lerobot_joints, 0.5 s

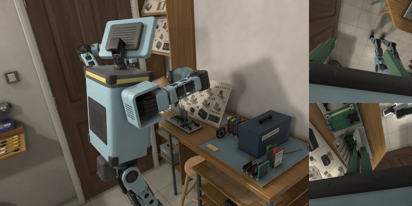R joints 104 5 -98 89 -86 83 4, 412 45 163, 0 -1 -100, -98 18 0, 5. L joints 13 118 11 119 121 -88 31, 312 410 349, 0 0 -100, 0 -100 0, 110. Torso joints 507. Base. Camera -476 -1079 791, 50 78 -39, 81 -57 -12
{"right_j1.pos": 104.2, "right_j2.pos": 5.2, "right_j3.pos": -98.0, "right_j4.pos": 89.3, "right_j5.pos": -86.0, "right_j6.pos": 83.1, "right_j7.pos": 3.8, "right_grip.pos": 4, "left_j1.pos": 13.4, "left_j2.pos": 117.6, "left_j3.pos": 10.9, "left_j4.pos": 119.2, "left_j5.pos": 120.8, "left_j6.pos": -88.3, "left_j7.pos": 30.7, "left_grip.pos": 100, "t1.pos": 507.3, "forward.pos": 0.0, "left.pos": 0.0, "turn_left.pos": 0.0}

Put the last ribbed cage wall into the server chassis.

{"right_j1.pos": 98.9, "right_j2.pos": 1.9, "right_j3.pos": -101.5, "right_j4.pos": 84.4, "right_j5.pos": -90.4, "right_j6.pos": 78.5, "right_j7.pos": -3.1, "right_grip.pos": 0, "left_j1.pos": 13.2, "left_j2.pos": 117.6, "left_j3.pos": 10.9, "left_j4.pos": 119.1, "left_j5.pos": 120.8, "left_j6.pos": -88.2, "left_j7.pos": 30.6, "left_grip.pos": 100, "t1.pos": 507.7, "forward.pos": 0.0, "left.pos": 0.0, "turn_left.pos": 0.0}
